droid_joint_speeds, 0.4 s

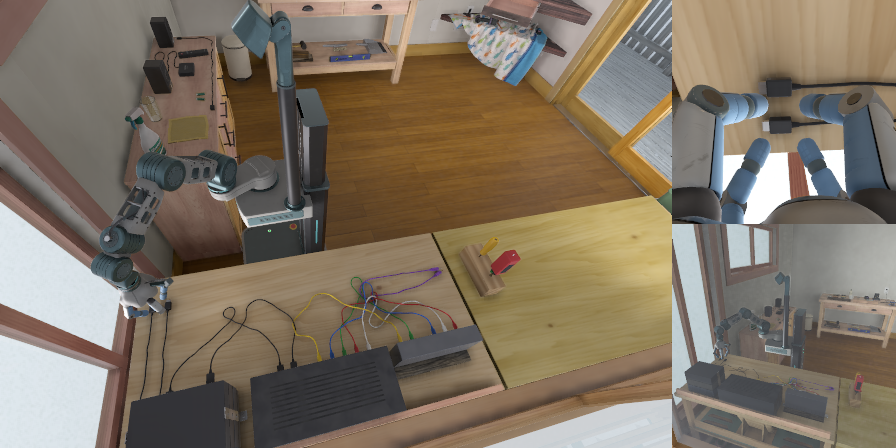R joints -27 -29 42 77 -1 59 15, 474 471 50, 0 3 -100, 75 67 2, 49, tips 0 -34 158, 34 0 158, 0 34 158, -34 0 158. Torso joints 557. Base. Camera 32 959 1083, -19 -54 -82, -97 24 7

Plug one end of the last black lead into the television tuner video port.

[0.00, 0.00, 0.00, -0.02, 0.03, 0.05, -0.11, 0.69, 0.000, 0.000, 0.000, 0.000, 0.000, 0.000, 0.000, 0.000, 0.000, 0.000, 0.000, 0.000, 0.000, 0.000, 0.000, 0.000]
